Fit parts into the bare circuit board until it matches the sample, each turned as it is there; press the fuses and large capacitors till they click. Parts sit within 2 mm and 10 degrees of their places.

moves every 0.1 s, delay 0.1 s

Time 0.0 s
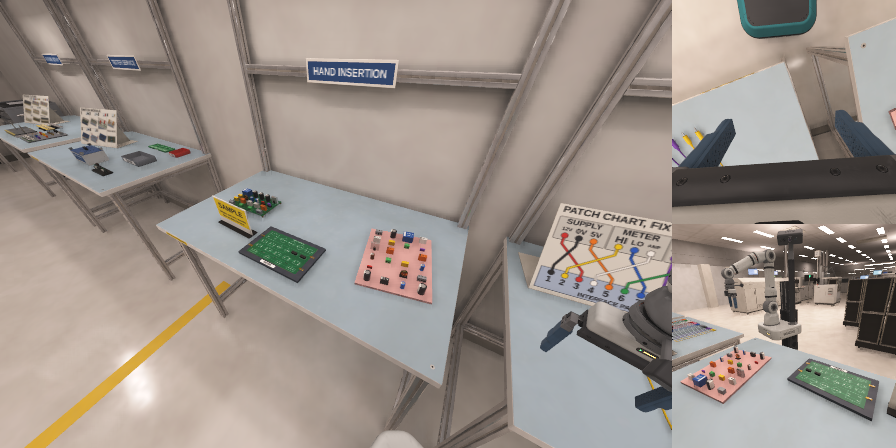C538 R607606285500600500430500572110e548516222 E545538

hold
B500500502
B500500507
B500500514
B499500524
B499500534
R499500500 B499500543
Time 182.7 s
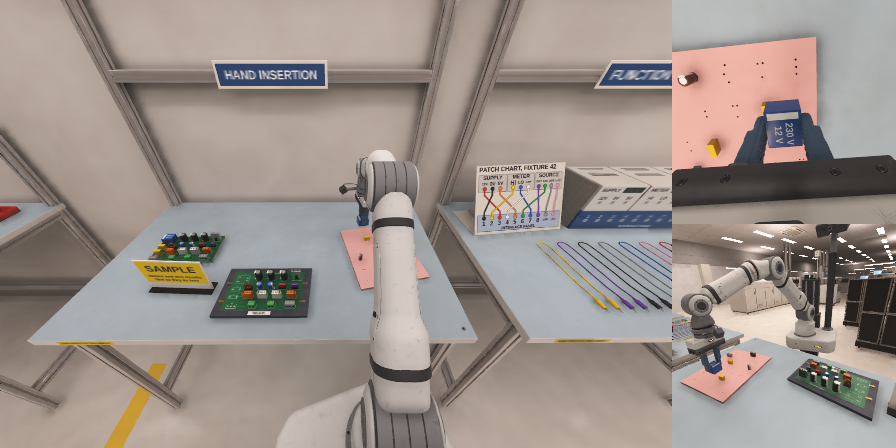C538 R526638435500600500481500598035e526550347 E483538

R452499473500503500500
R452499473499503500500
R452499474499503501500
R452499474500503501500
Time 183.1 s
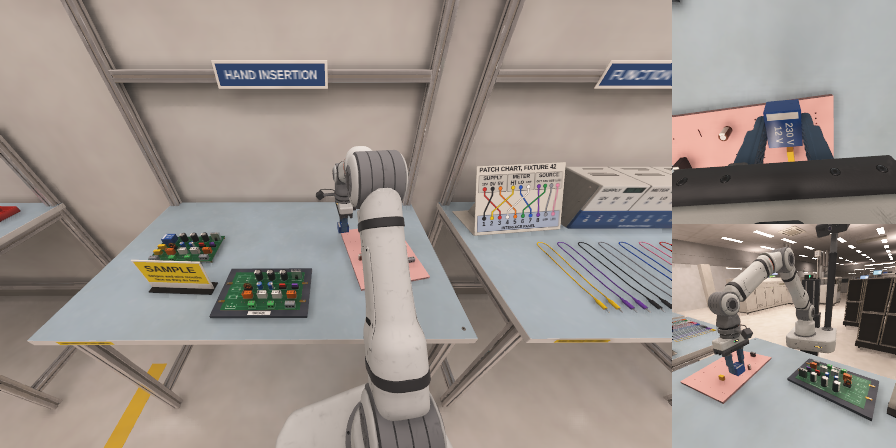C538 R505638423501600500486500599035e517543339 E483538

R452499473500503500500
R452498473500503500500
R452499474500503500500
R452499474500503501500
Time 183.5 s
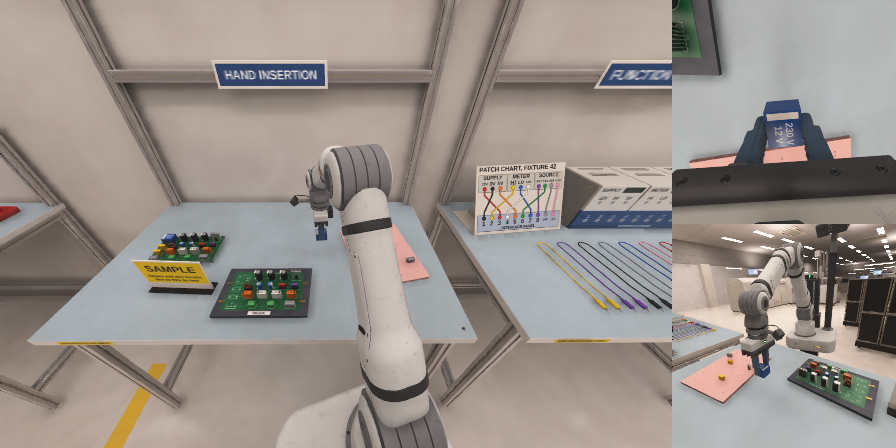C538 R484638412501600500490500600035e508538332 E483538

R452499474500503501500
R452499473499503500500
R452499473499503500500
R452499474500503501500
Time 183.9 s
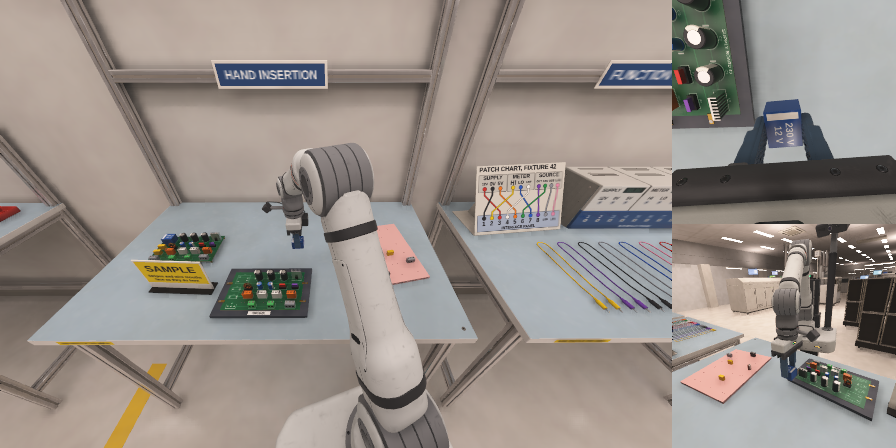C538 R463638400501600500495500600035e499537327 E483538

R452499474500502501500
R452499473500502500500
R451501473500502500500
R452503474500502501500
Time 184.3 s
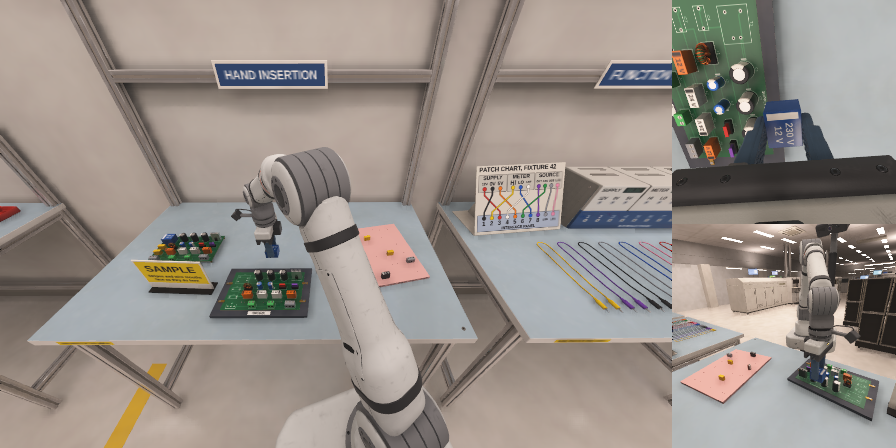C538 R442638389501600500499500600035e490537322 E483538

R456507476
R461512478
R473518484
R485522491
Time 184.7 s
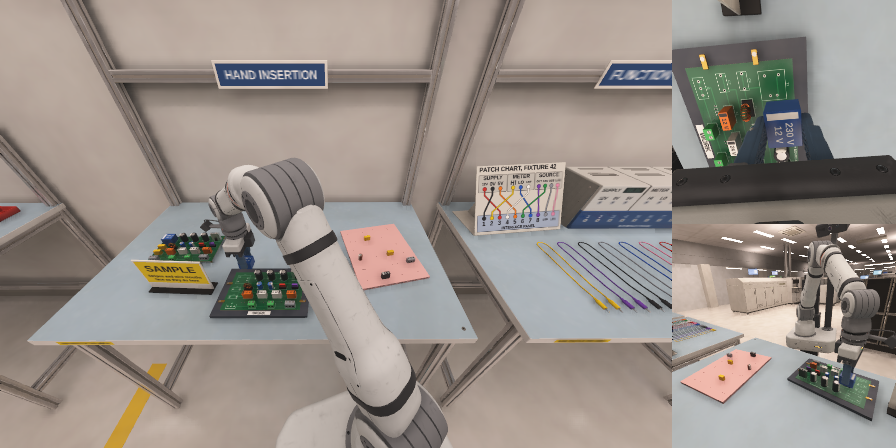C538 R422642378500600500500500600035e478542319 E483538

R494519497
R499512499
R500505500500500500500
hold
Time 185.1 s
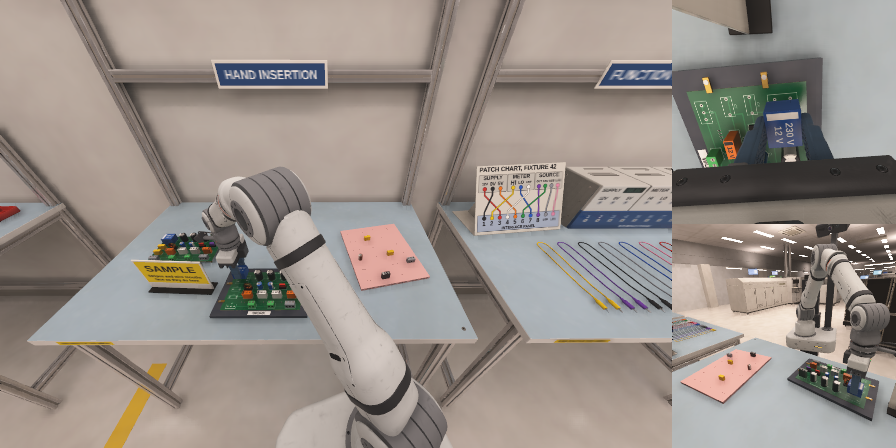C538 R419649376500600500501500600035e476544320 E483538

hold
hold
R501503499
R500507499
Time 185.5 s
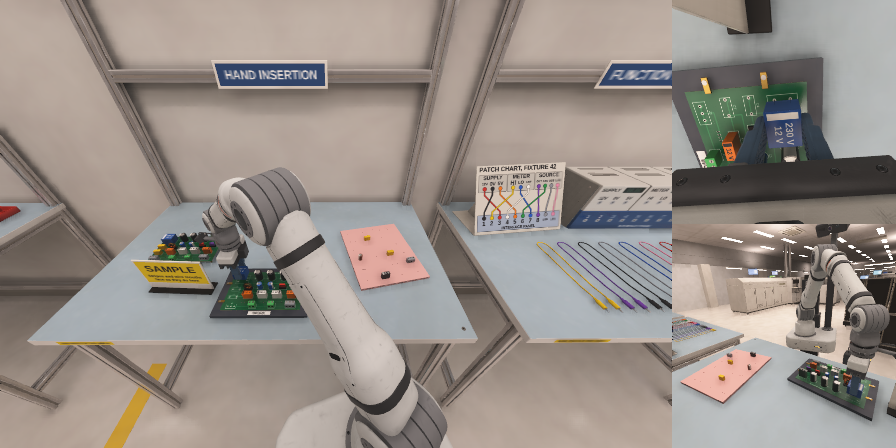C538 R419649377500600500501500600035e476544321 E483538

R500508499
R500507500
R501506500
R500506500
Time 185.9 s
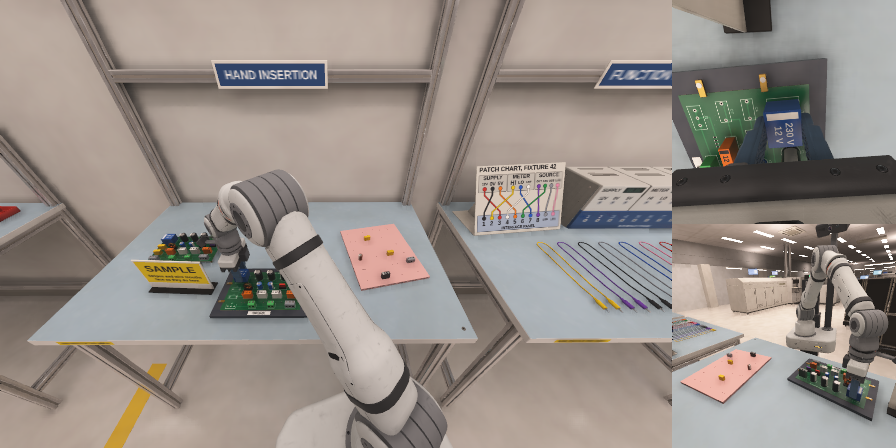C538 R419653376500600500501500600035e475546322 E483538

R500504499
hold
hold
R500501500500500500510
R500501500500500500508
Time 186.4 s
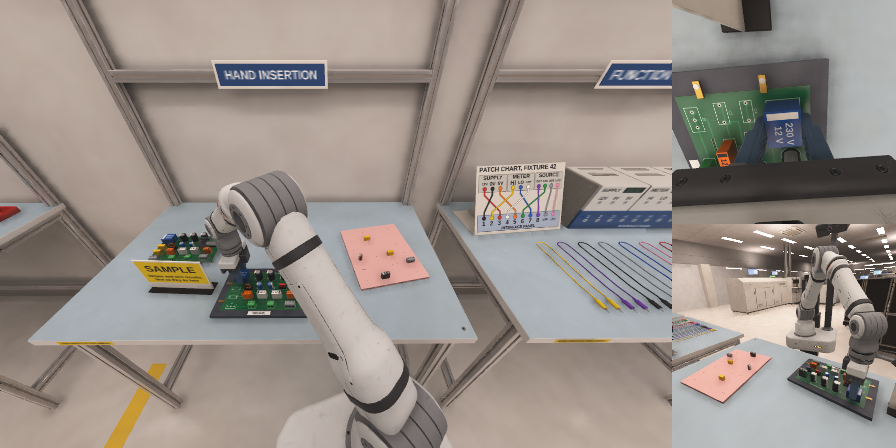C538 R419654376500600500501500600035e474546322 E483538

hold
hold
hold
hold
hold
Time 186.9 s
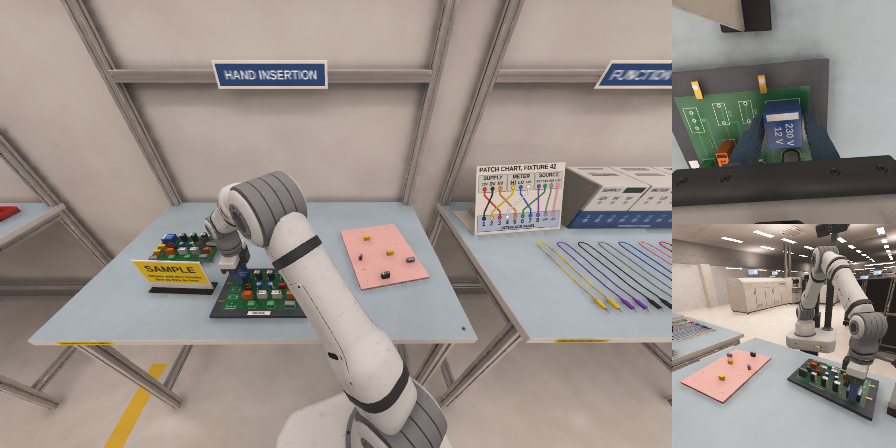C538 R419655376500600500501500600043e474546322 E483538

hold
R501488500
R504476501
R519472509
R536477517500500500482
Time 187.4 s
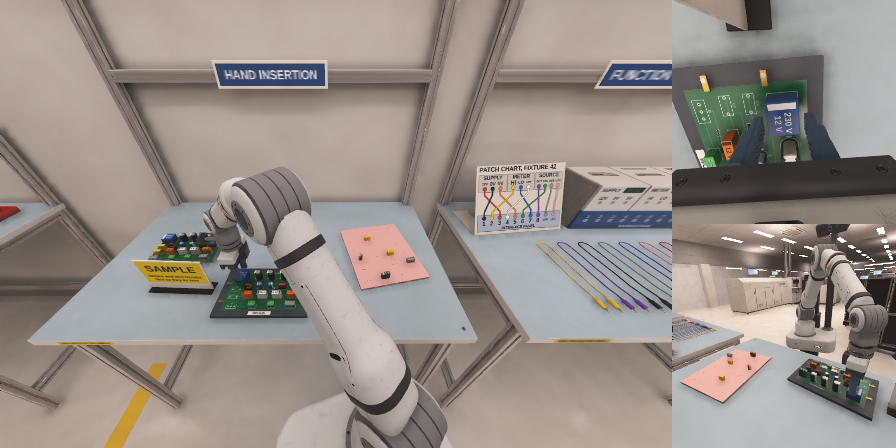C538 R422647378500600500500500600043e478542321 E483538

R547485522
R550492524500499500500
R551498524500497500500
R552500524500496499500
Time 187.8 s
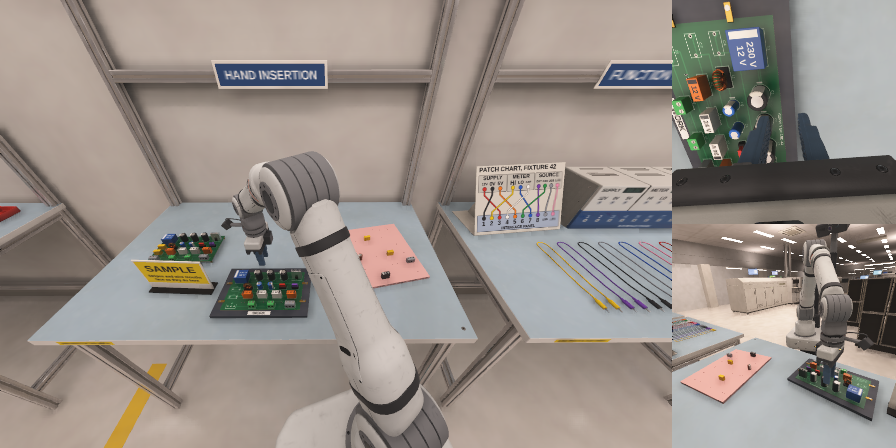C538 R443643388499600500498500600025e490538323 E483538

R552500524500497499500
R551499524500497500500
R551499525500496500500
R552500525500496499500
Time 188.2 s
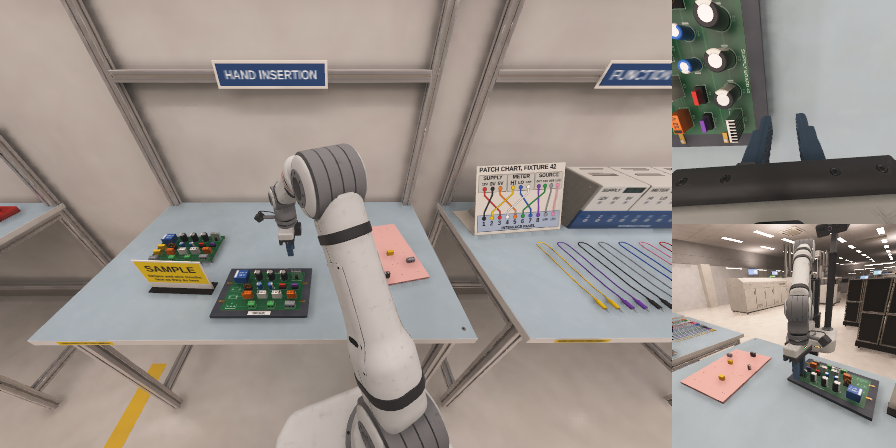C538 R466643398499600500493500600025e500537327 E483538

R551500524500497499500
R551500524501497500500
R552500524501496500500
R552500524500496499500
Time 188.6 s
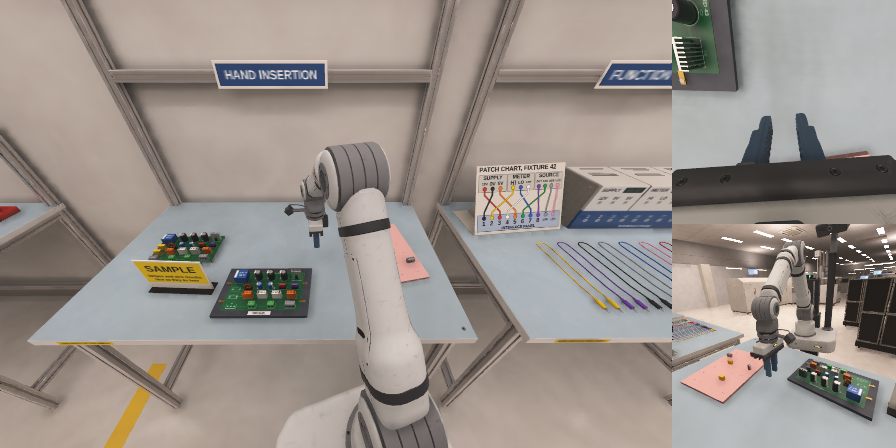C538 R485643407499600500488500599025e507537331 E483538

R551500524500497499500
R551500524500497499500
R552499524500497500500
R551501523500497500500
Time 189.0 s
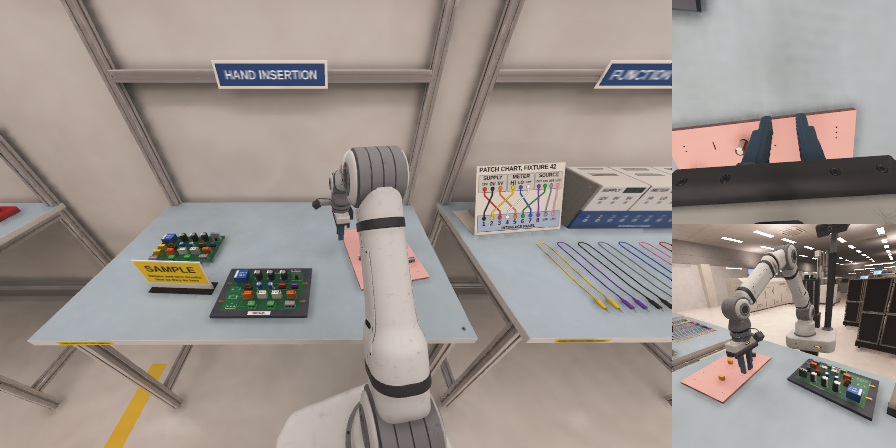C538 R511643419500600500483500598025e519541338 E483538

R549502523
R546504521501499499500
R538507518
R528510513
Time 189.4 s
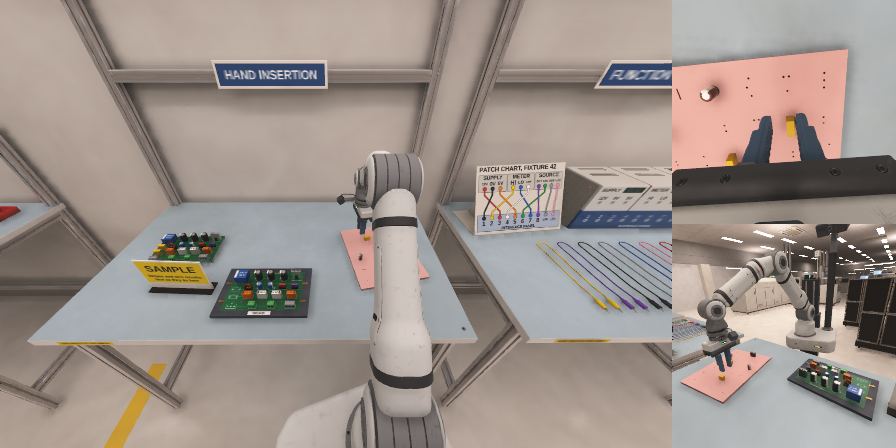C538 R528644427500600500481500598025e526546343 E483538

R515512507
R505511502
R500506500
hold
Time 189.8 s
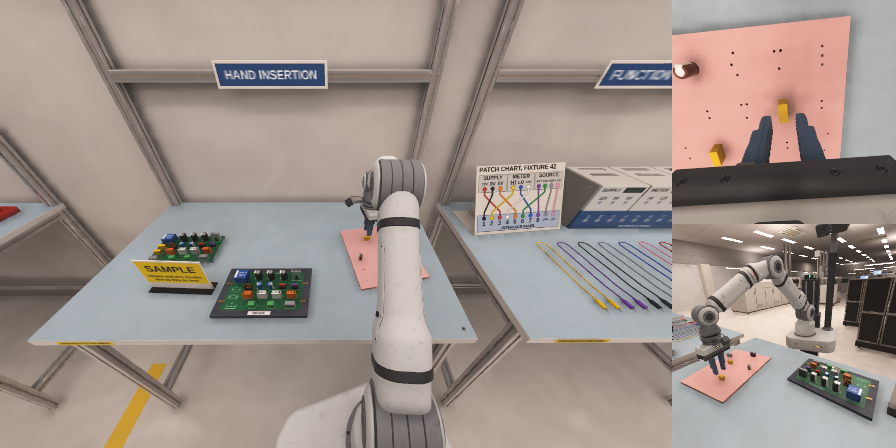C538 R534649430500600500481500598025e530550347 E483538

hold
R500506499
R500513499
R501517499
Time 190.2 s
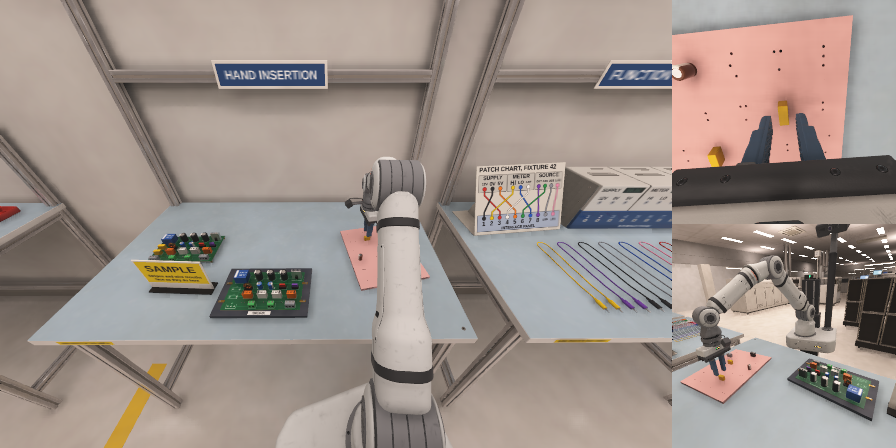C538 R534651430500600500481500598025e530550347 E483538

R501516499
R500512499
R500507500500499500500
hold
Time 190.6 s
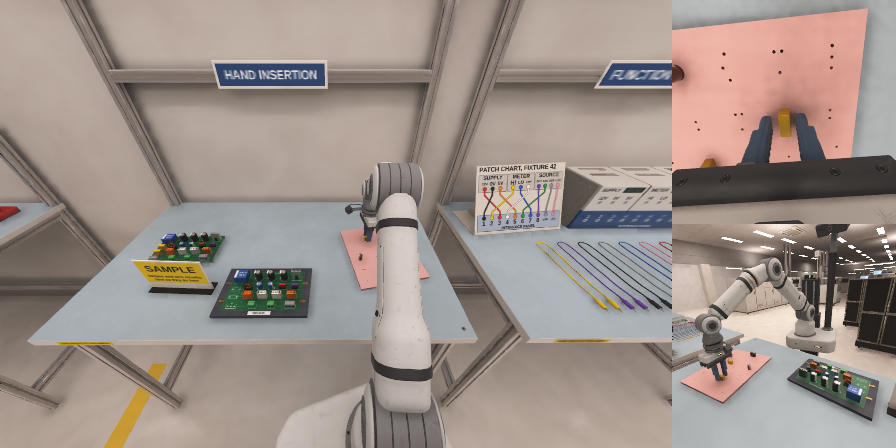C538 R534657430500600500481500598025e530553349 E483538

hold
R500500500500500500475
hold
hold
hold
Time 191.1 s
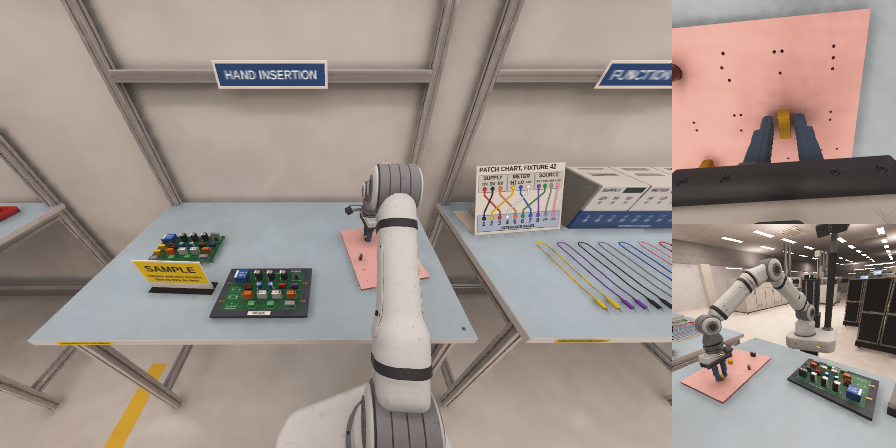C538 R534657430500600500480500598018e530553350 E483538

hold
hold
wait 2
R500494500
R499487499
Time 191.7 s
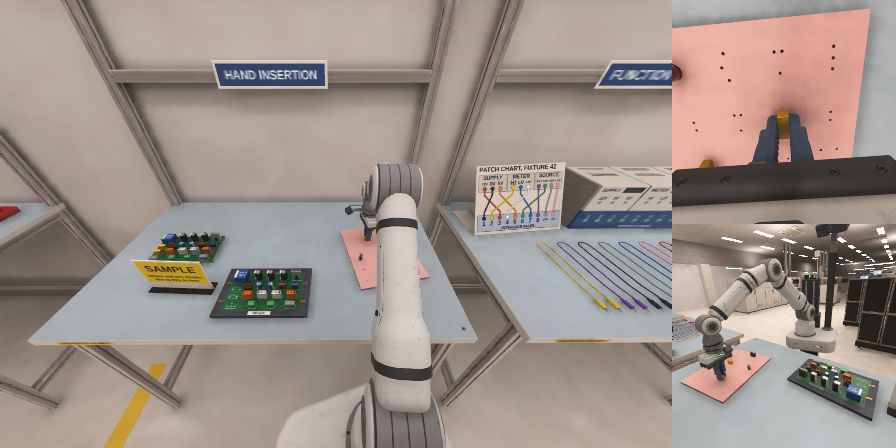C538 R534657430500600500480500598010e530553350 E483538

R495474497
R488464494
R475465487
R463474480499501500500
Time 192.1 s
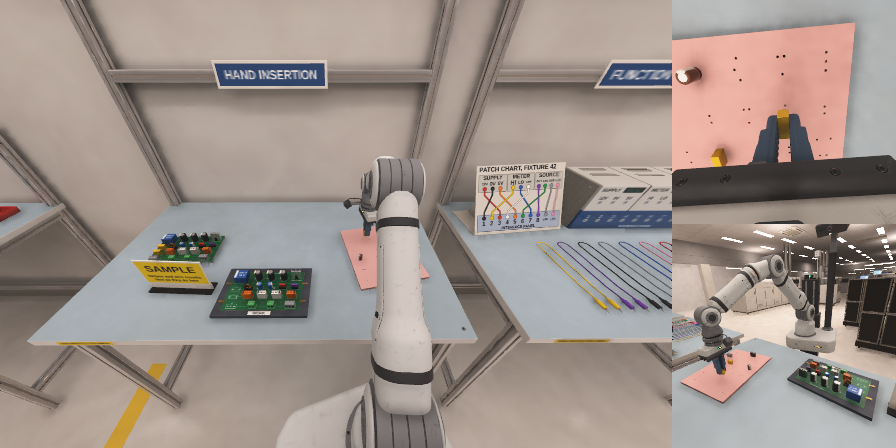C538 R532647428500600500480500598010e529548345 E483538

R455485475
R453493474500502500500
R452497474500503501500
R451499473500503501500
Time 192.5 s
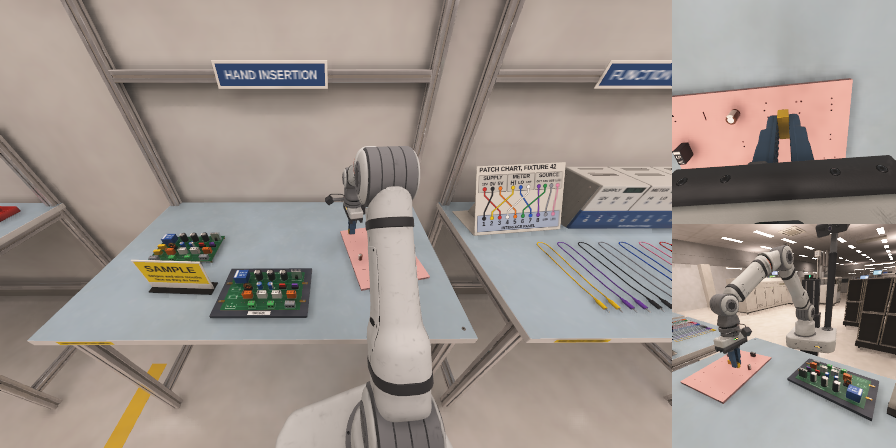C538 R514639419501600500482500598010e520540336 E483538

R451500473500503500500
R452500473499503500500
R452499474499503501500
R452499474500503501500
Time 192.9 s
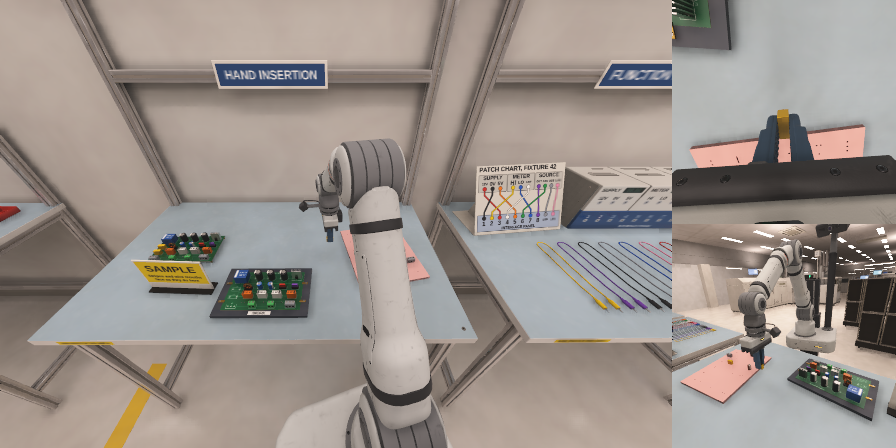C538 R493639407501600500486500599010e512535329 E483538

R451499473500503500500
R451500474500503500500
R452500474500503501500
R452500474500504501500
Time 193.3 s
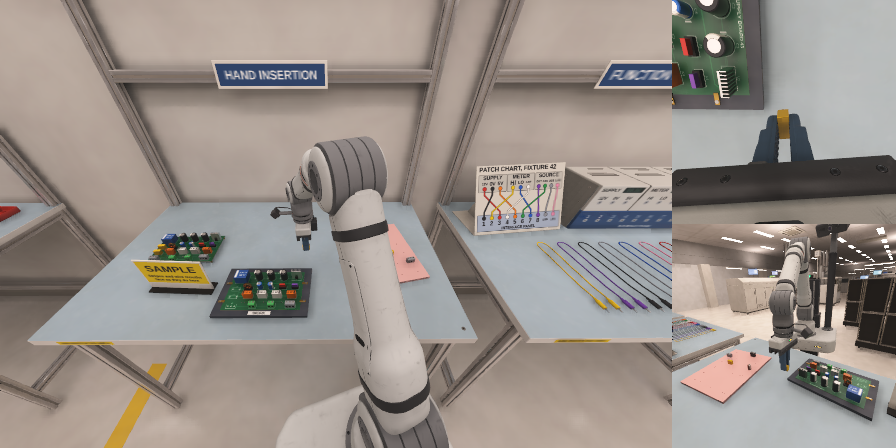C538 R469639394501600500492500600010e501533322 E483538

R452499473500504501500
R452500473499503500500
R452500474499503500500
R451500474500503501500
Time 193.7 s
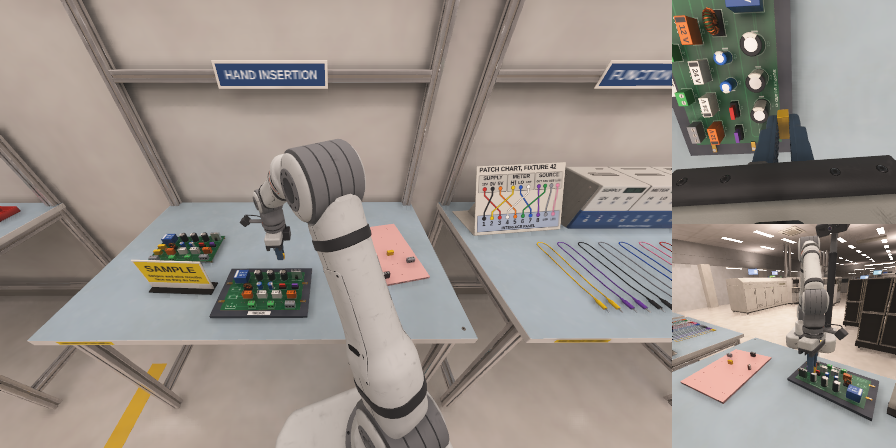C538 R448639383501600500497500600010e492534318 E483538

R452501473500502501500
R453502473500502501500
R455507475
R460512478
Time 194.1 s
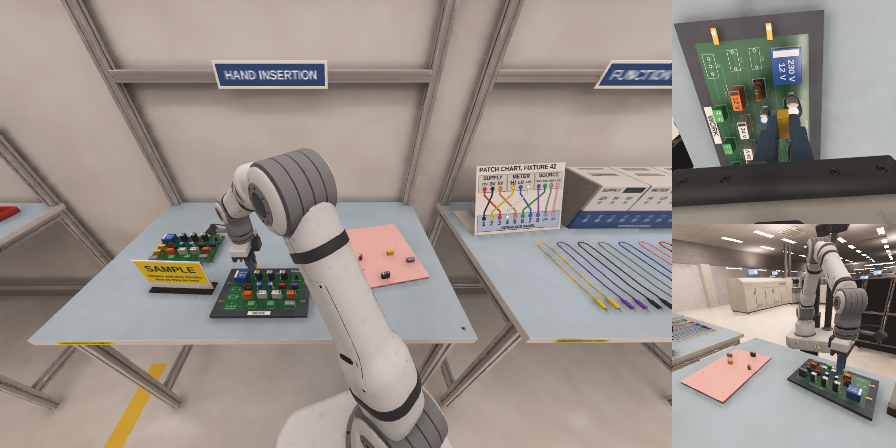C538 R430640373500600500500500600010e485536315 E483538

R472519485
R484522492
R494519496
R499513498
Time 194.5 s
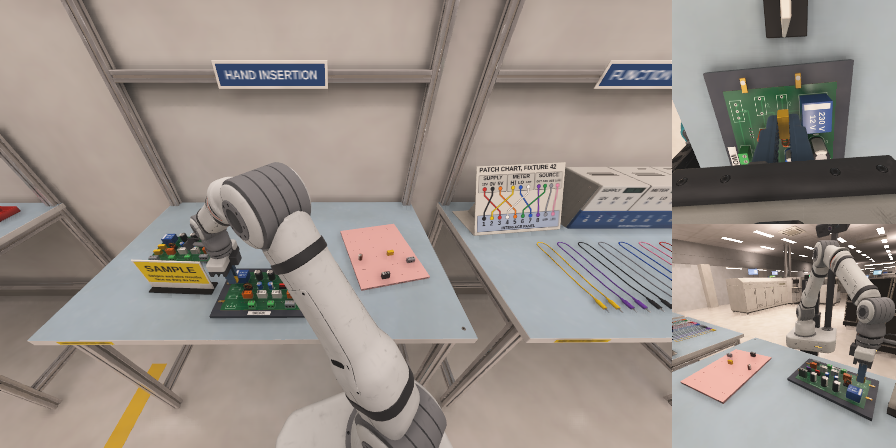C538 R417647366500600500501500600010e476540315 E483538

R500506500500500500500
hold
hold
hold
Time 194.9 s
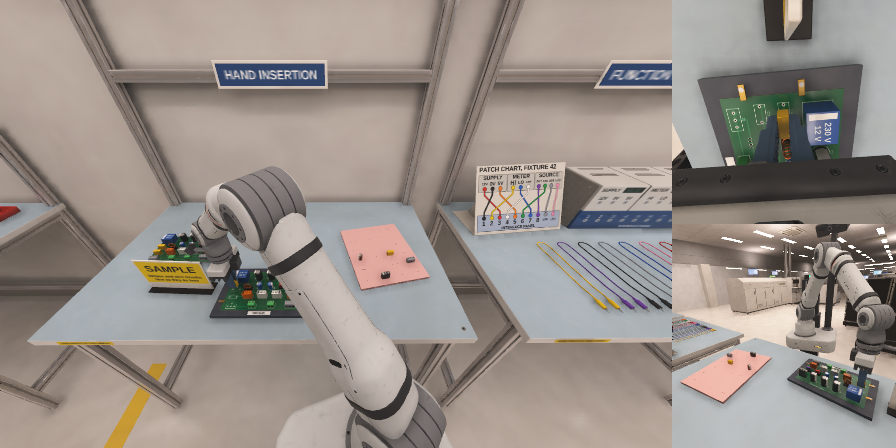C538 R416651366500600500501500600010e475542315 E483538

R501504500
R501508500
R501509500
R500508500
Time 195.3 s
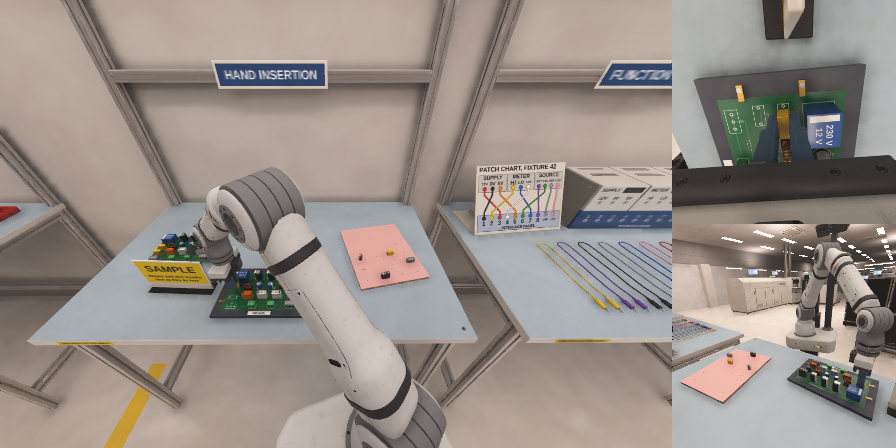C538 R417653366500600500501500600010e475542316 E483538

R500507500
R500507500
hold
hold
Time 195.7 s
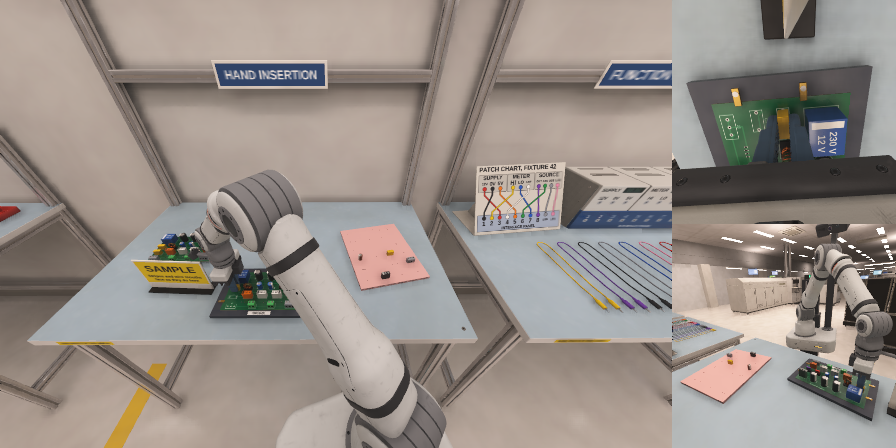C538 R416656366500600500501500600010e473544317 E483538

R500501499500500500510
R500501499500500500508
hold
R500500500
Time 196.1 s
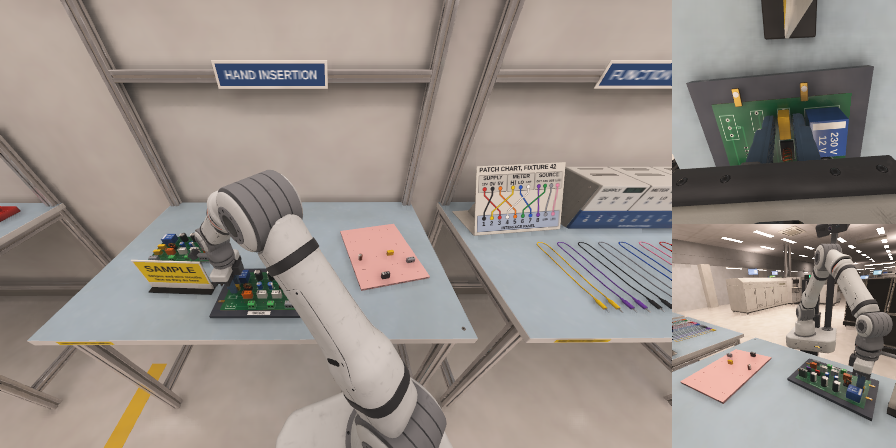C538 R416656366500600500501500600018e473544317 E483538

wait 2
R501488500
R504477501
R518470505
R533472510500500500507
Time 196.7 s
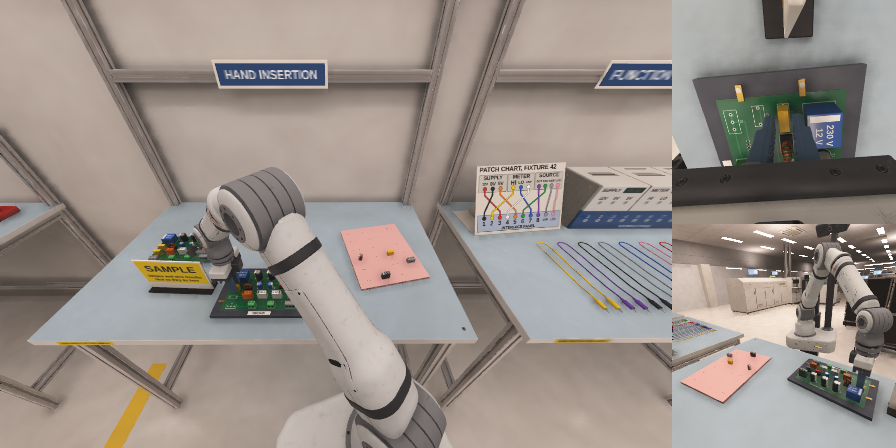C538 R417651366500600500501500600018e475542316 E483538

R545481514
R550490516500499500500
R551496516500498499500
R552498516500498499500
